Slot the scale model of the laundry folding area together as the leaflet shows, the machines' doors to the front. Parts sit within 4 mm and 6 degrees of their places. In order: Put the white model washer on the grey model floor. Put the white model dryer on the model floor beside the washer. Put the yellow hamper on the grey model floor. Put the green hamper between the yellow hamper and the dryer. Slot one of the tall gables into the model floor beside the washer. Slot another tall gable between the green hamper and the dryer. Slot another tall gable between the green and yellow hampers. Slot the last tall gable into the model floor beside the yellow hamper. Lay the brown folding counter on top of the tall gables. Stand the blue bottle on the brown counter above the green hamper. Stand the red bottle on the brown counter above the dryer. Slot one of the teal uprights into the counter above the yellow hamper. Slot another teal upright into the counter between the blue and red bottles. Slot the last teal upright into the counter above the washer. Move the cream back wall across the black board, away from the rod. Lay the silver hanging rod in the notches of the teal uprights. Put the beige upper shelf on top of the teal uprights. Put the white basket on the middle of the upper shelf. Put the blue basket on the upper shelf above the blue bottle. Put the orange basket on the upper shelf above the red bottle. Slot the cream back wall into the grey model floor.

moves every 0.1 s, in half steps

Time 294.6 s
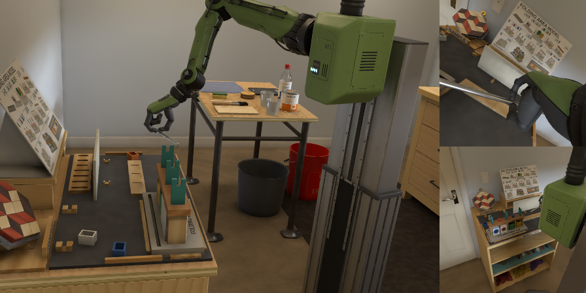C520 R456629641494600498403493477000t518537606i524554607m506545563r490538562e502523684

R500448500e498452499
R500450500e498452499
R502450501e498452499
R502458501e492452491
R502468501e490458487
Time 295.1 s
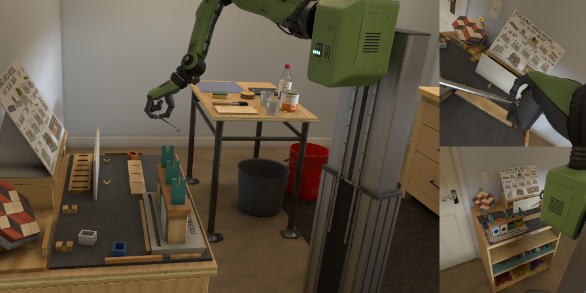C520 R456618641495600498403494477000t518537606i524554607m506545563r490538562e502511684

R500482500e493476489
hold
hold
hold
hold
hold
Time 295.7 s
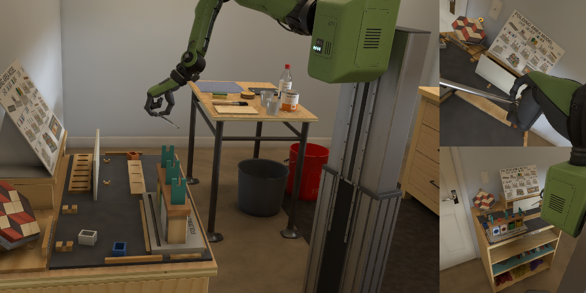C520 R456617641495600499403495478000t518537606i524554607m506545563r490538562e501508683

B502500496
B507500487
R498500499500500500500 B511500480
B509500483
B504500495
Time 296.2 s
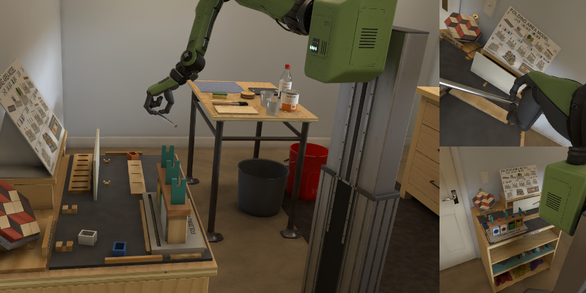C520 R454617646495600499402495482000t518537606i524554607m506545563r490538562e501508685

B500500511
B500500528
B500500543
R498500493 B500500555
B500500564
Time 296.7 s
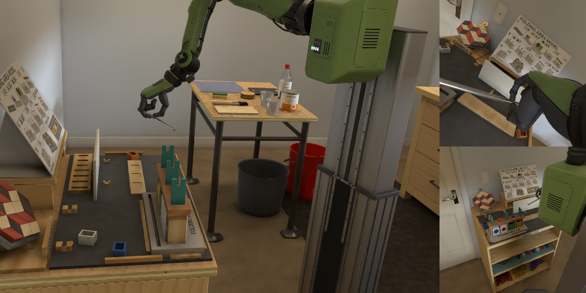C520 R451616630495600498404495471000t518537606i524554607m506545563r490538562e493508674

B500500572
R503498497 B500500577
B500500579
B500500578
B500500574
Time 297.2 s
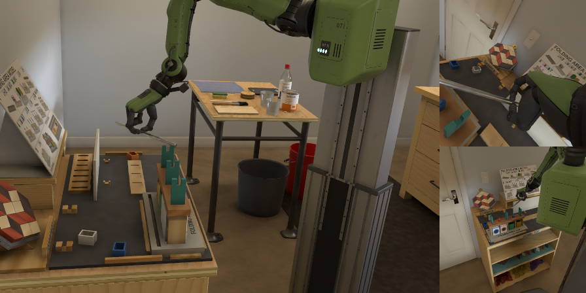C520 R449616589496600497415495447000t518537606i524554607m506545563r490538562e477507642

B500500568
B500500558
R500498503 B500500547
B500500534
R500500503 B500500519
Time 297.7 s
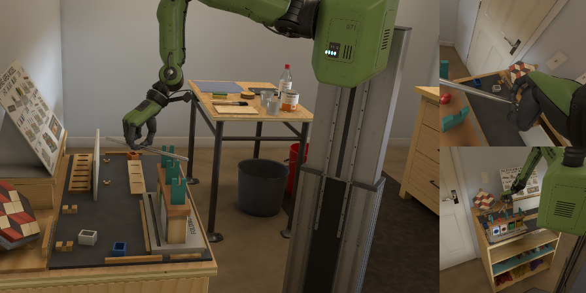C520 R454616559496600497427495432000t518537606i524554607m506545563r490538562e472507617

R500500503
R499500504
hold
hold
hold
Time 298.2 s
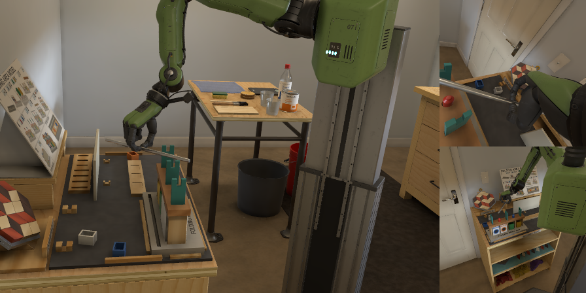C520 R454616559496600496428495431000t518537606i524554607m506545563r490538562e472508617

hold
R504498495503490500500
R508498493507478501500
R512496489509470502500
R516494487509466502500
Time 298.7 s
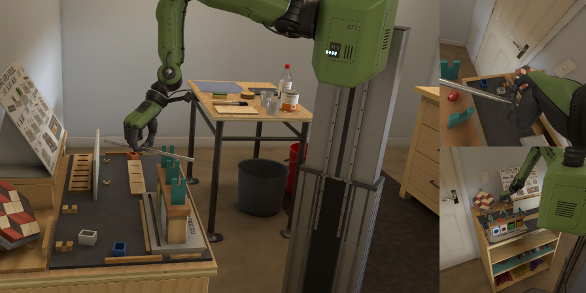C520 R455616557496600500437497422000t518537606i524554607m506545563r490538562e472507617

R517494485509464502500
R516494487510462500500
R514494488507462501500
R516494490507462501500
R518494491507464501500
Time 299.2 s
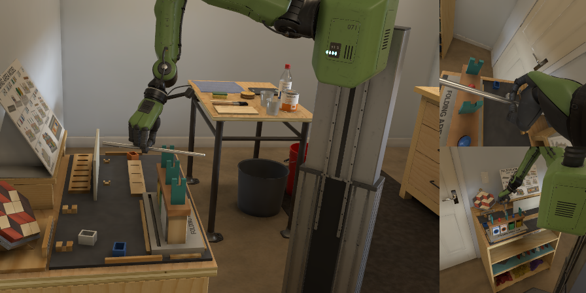C520 R459615555494600505463503407000t518537606i524554607m506545563r490538562e472505615

R516494493506462502500
R516494493506462502500
R516494493506462502500
R516494493506464502500
R517494495506462502500
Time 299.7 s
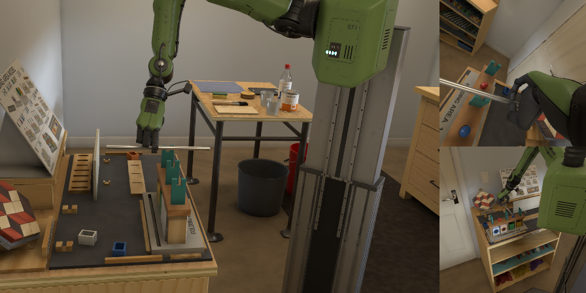C520 R463613553489599509499509400000t518537606i524554607m506545563r490538562e472502612

R517494495504462501500
R515494497504462501500
R515494497504462501500
R517494498504462501500
R515494497503464503500
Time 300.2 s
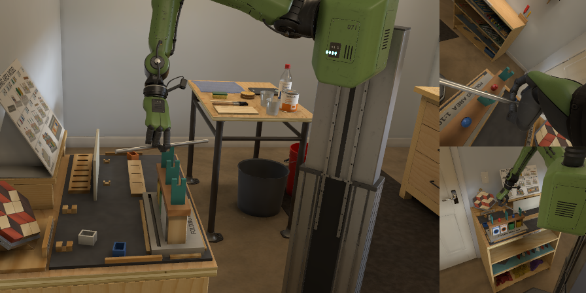C520 R467612552485599509529513405000t518537606i524554607m506545563r490538562e473500608

R515494497503462503500
R517494498504462501500
R517494498503462500500
R514494498503462500500
R514494498502462501500
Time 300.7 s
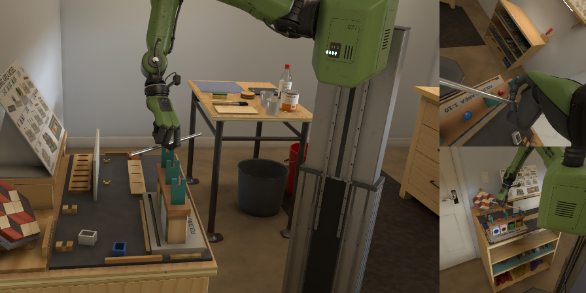C520 R471610551481598505561516423000t518537606i524554607m506545563r490538562e474498603

R514494498502462501500
R516494500501462498500
R514494498501462498500
R514494498501462498500
R514494498500462500500
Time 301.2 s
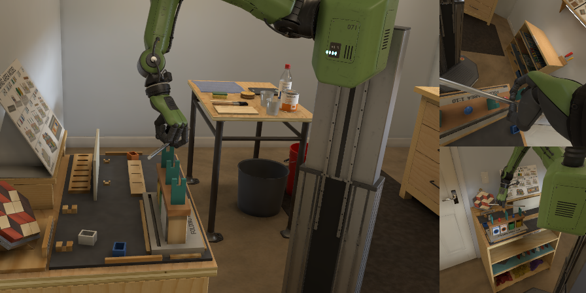C520 R474609551480598500582516445000t518537606i524554607m506545563r490538562e475496596

R512494497501462498500
R512494497501462498500
R512496497501462498500
R514502496500462500500
R512508497500466503500
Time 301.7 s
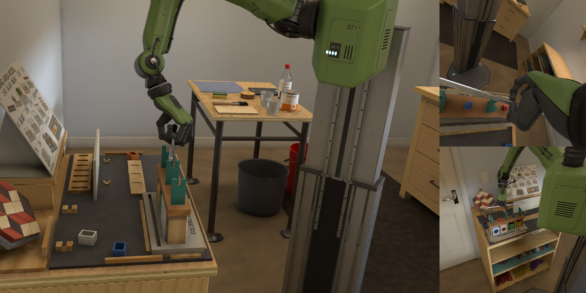C520 R477608550483598494596515476000t518537606i524554607m506545563r490538562e477495587

R510514498500474503500
R507516498501484506500
hold
R503504500
hold
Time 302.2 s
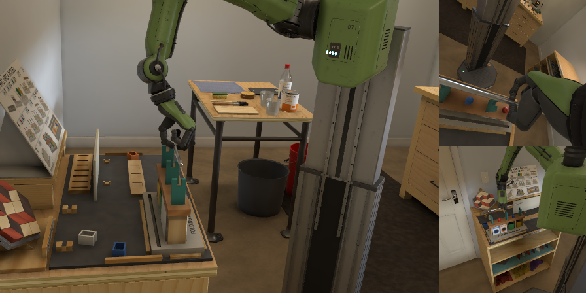C520 R479611549481598491598518492000t518537606i524554607m506545563r490538562e478496582

hold
R500504500
R500518500e500518500
R500534500e500534500
R501544498e501542498
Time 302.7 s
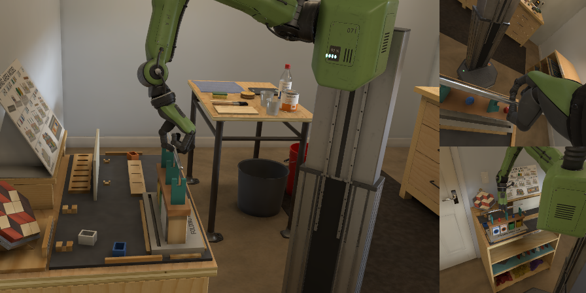C520 R479615550481598491598519492000t518537606i524554607m506545563r490538562e478499582

R500540497e501540498
R500526497e501528498
hold
hold
R502498501
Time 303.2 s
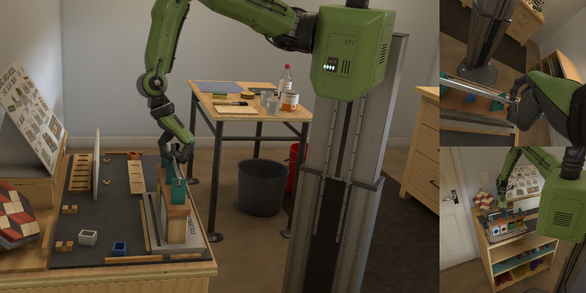C520 R479620549481598491598518492000t518537606i524554607m506545563r490538562e479505582

hold
hold
R500504500
R500516500e500516500
R501528498e500530500
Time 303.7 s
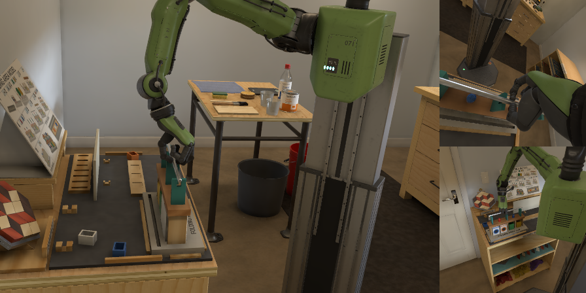C520 R479622550481598491598519492000t518537606i524554607m506545563r490538562e478506582

R501534498e500534500
R501524498e501524498
R500510500
hold
hold
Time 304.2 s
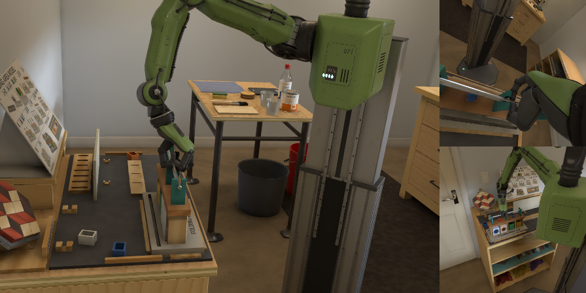C520 R479626550481598491598518492000t518537606i524554607m506545563r490538562e478511582

hold
Rt502509495i498492495r500499501
Rt501503498i499497498
Rt500499500i500501500r500501500
Rt500498500i499502500r500501499
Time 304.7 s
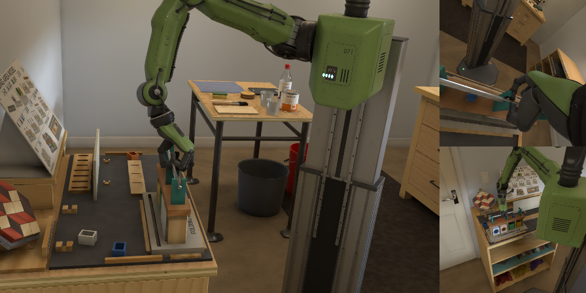C520 R479627550481598491598518492000t518535606i524555607m506545563r490538562e478511582

Rt500497500i500503500
Rt500496501i500504500
Rt500492502i498510501m500499504r500501502
Rt500495501i496509501m500500506r500502503
Rt500498500i495506501m500500506r500502503
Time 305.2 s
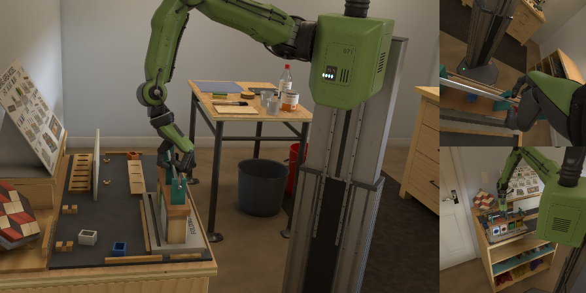C520 R479627550481598491598518492012t518527607i522565608m506545568r490539564e478511582

Rm500500506r500501502
Ri498500500m500499505
Ri498500500
Rm500499502
hold
hold
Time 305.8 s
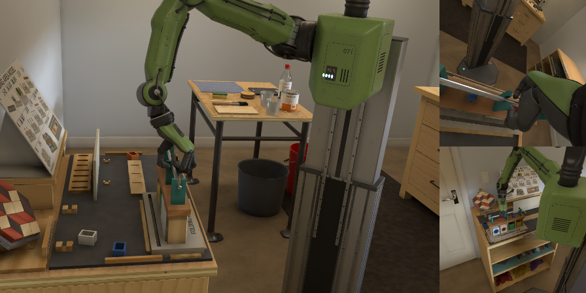C520 R479627550481598491598518492011t518528607i518566608m506543574r490540566e478511582

R500496500
R500482500e500482500
R500466500e500466500
R502454501e500456500
R502454501e500454500
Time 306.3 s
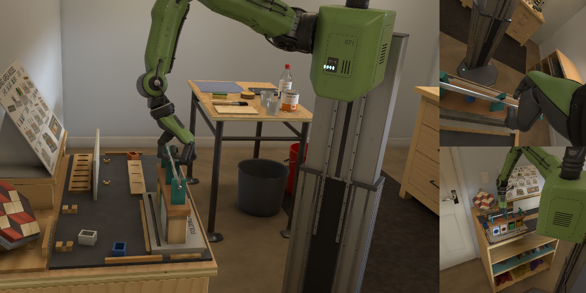C520 R479619549481598491598518492011t518528607i518566608m506543574r490540566e478505582

R502464501e500464500
R500482500e500480500
hold
hold
hold
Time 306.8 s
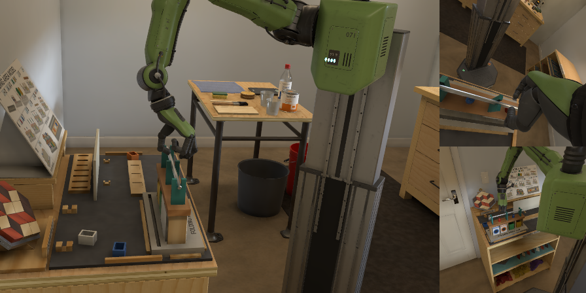C520 R479616550481598491598518492011t518528607i518566608m506543574r490540566e478501582

hold
hold
Rt500498503i499502504m500500503
Rt500490512i498513513m499500516
Rt500477517i501527516m498517538
Rt499469513i505533510m498548545
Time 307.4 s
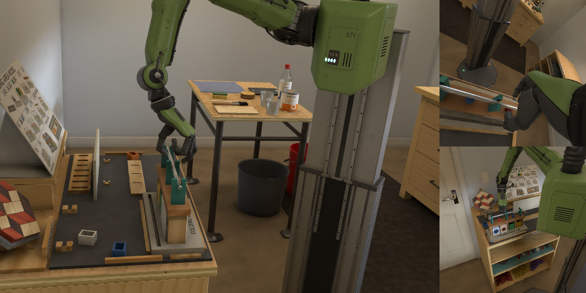C520 R479616550481598491598519492031t518517619i516582622m505545595r490540566e478501582

Rt498471504i506521503m499559531
Rt498483499i505508500m502539511
Ri503504499m502521500
hold
hold
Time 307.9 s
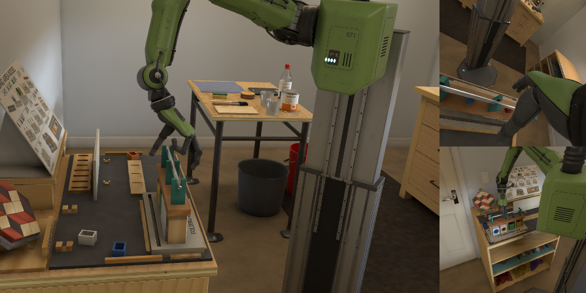C520 R479616550481598491598519492096t515489623i523605625m506605625r490540566e478501582

Rt500499500
hold
R500498500t500506501i500497501m500497500
R497476500498502493500t500512501i500489501m500488500
R494452501495508483500t500514501i500488501m500487500
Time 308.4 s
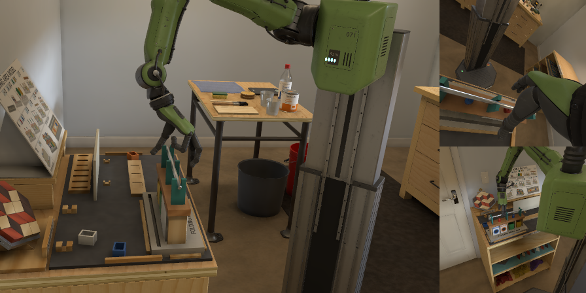C520 R478613549484598490598515491088t515495624i523597626m506599625r490540566e478500583

R488452503494518485500t500511500i500490499m500488500
R481474505493530492500i500492499m501495500
R475496506496536499500t500501498i500496500m501495500
R475510506495538503500t499503498i500497500m500495500
R476516504495538506500t500505500i500494500m500493500
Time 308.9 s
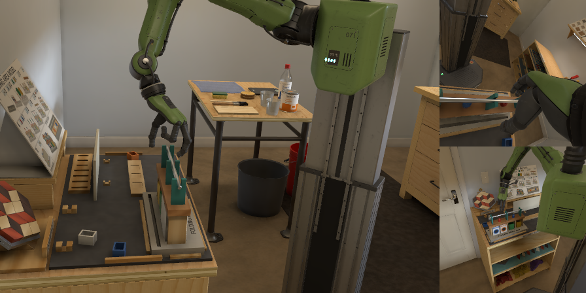C520 R473609550485598489592510463066t515506624i523587625m506587625r490540566e475500597

R476516504495538506500t500502500i500498500m500498500
R478516505495538506500t500501500
R475516506495540506500
R474516507496540505500
R475516508496538505500
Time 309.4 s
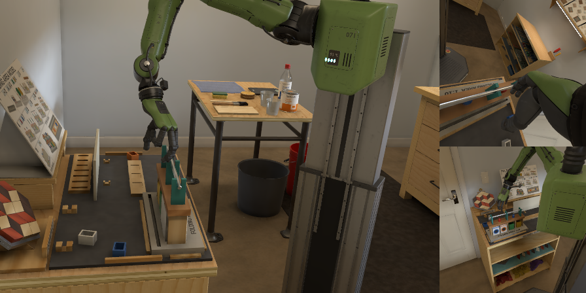C520 R466614552477597492574512433063t515508624i523586625m507586625r490540566e473504607

R475516508495538506500
R476516511497538507500
R476516514496538505500
R476518514496538505500
R476518514495538506500
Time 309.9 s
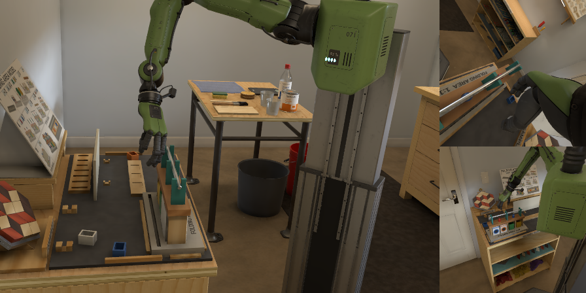C520 R460618555471596498546512412063t515508624i523586625m507586625r490540566e472509616

R475516516495538506500
R475516518496538505500
R475516521496538505500
R478518524496538505500
R479516527495538506500
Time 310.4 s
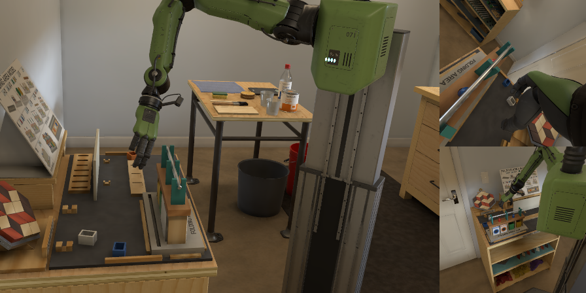C520 R454622560467594504517510402063t515508624i523586625m507586625r490540566e472514623

R478516531497538507500
R478514531498538506500
R480514535498540506500
R481514536496538505500
R487510526497526503500
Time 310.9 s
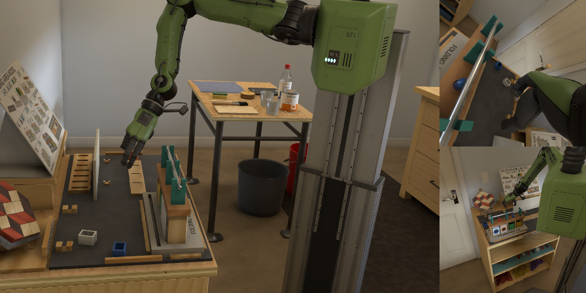C520 R448626569465593513482507402063t515508624i523586625m507586625r490540566e473519630

hold
hold
R501498498
R502500501502500501500
R496504515500512503500
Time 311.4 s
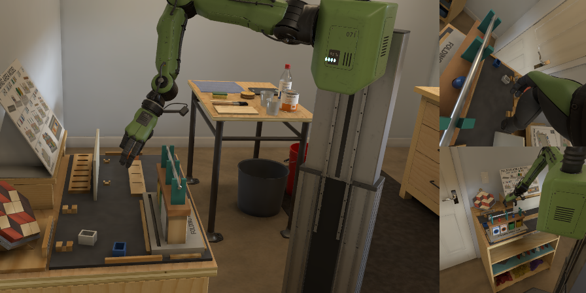C520 R447626571465593515477507403063t515508624i523586625m507586625r490540566e473520630

R488510531496528505500
R482514545495538506500
R484516549495538506500
R486514550497538507500
R487512551497538507500
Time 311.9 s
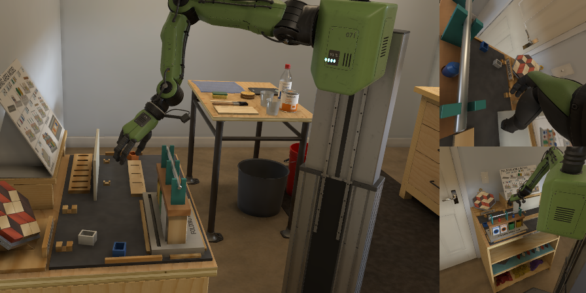C520 R443630583466592522447501415063t515508624i523586625m507586625r490540566e475525636

R489512555495538506500
R491512557495538506500
R492512561495538506500
R491512562497538507500e504508511
R494512565497538507500e507512516
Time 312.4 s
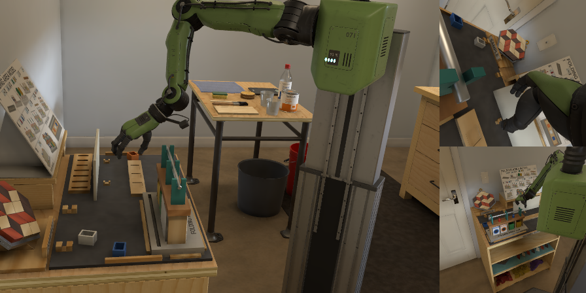C520 R441633597469591528424494435063t515508624i523586625m507586625r490540566e478530643

R494510565495538509500e511516522
R499512568495538509500e528536548
R500510570494538511500e517520529
R502510574492538509500e493490487
R501510572494536511500e492490488
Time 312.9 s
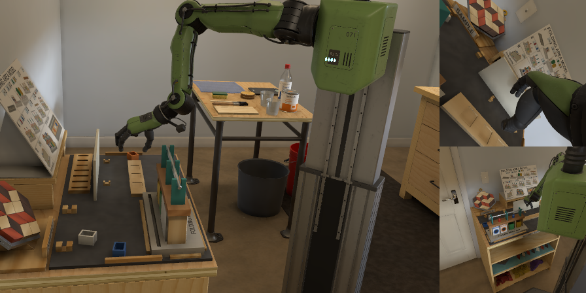C520 R440636615472590532408485465063t515508624i523586625m507586625r490540566e480533648

R502518571492534507500
R504528575489532501500
R504540559483520489500e526522538
R501552534479504478500e525520533
R497556513479494472500e525522530
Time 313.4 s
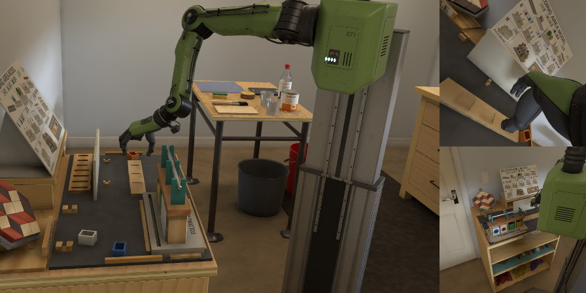C520 R441646630485596524402489486063t515508624i523586625m507586625r490540566e485538655

R493550505476488473500e521522525
R493548505473488476500e537538537
R495550506471488482500
R502546504475490490500
R504534498483494496500
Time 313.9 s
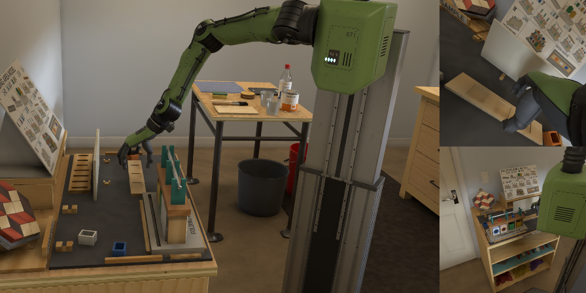C520 R441658630500600502403501477063t515508624i523586625m507586625r490540566e495549664

R502520494
hold
hold
hold
R500500500
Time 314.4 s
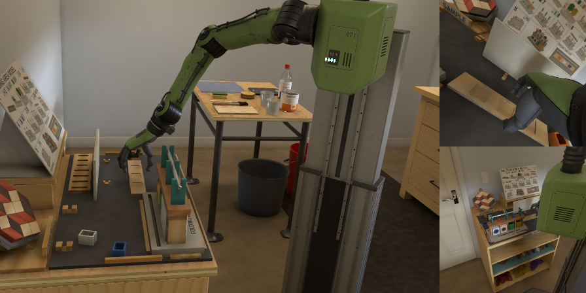C520 R441660630500600500403500477063t515508624i523586625m507586625r490540566e498553666

R500508500e500510500
R501522498500500500500e500524500
R500534497e500534500
R498534499e500534500
R498522499e498522499
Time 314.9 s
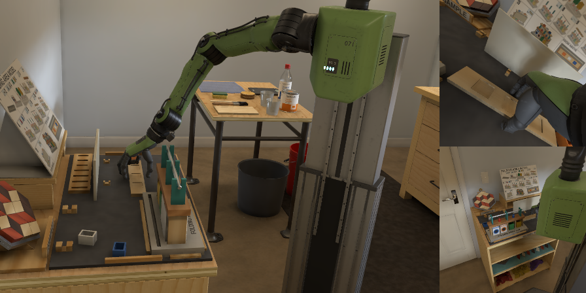C520 R441666630500600500403500477063t515508624i523586625m507586625r490540566e498559666

R500506500e500508500
hold
Ri501501500
hold
Rt500502500i499500500m499501500
Rt502511500i497489500m498496500
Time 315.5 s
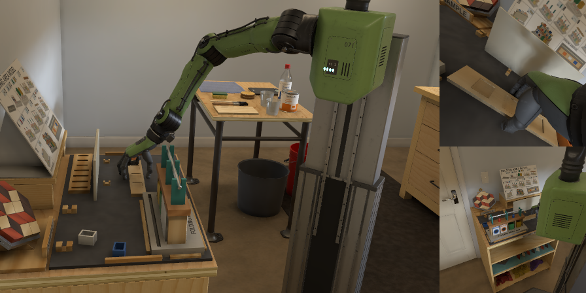C520 R441666629500600500403500477063t515508624i524586625m506586625r490540566e498560666

Rm497488500
Rt502515500i498486500
Rt502514499i499487499
Rt502514499i499486498
Rt502515498i499486497m500497500
Rt502516497
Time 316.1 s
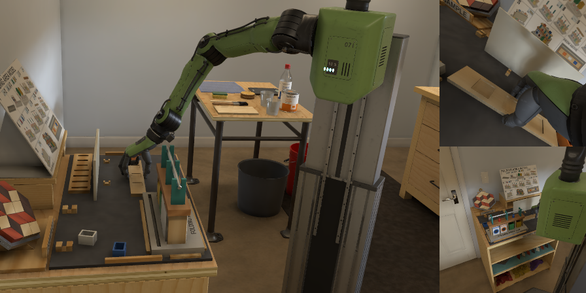C520 R441666629500600500403500477043t517517625i520575626m503576626r490540566e498560666

Ri500488497
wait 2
Rt499501500i501499500
Rt498502499
Ri501498500
Rt498505499i501497500
Rt499507499i500496500
R502502501t499509499i500495500
Rt499504500i499498500
